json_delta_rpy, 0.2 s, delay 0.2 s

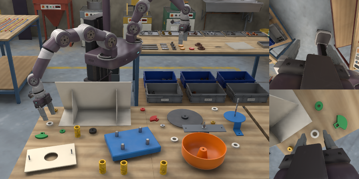R -57 -634 64, 31 4 -95, 12 -99 0, 60. L 399 300 333, 0 0 -100, 0 -100 0, 94. Base. Camera 989 -1611 914, -41 80 -45, 89 46 2

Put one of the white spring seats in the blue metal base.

{}
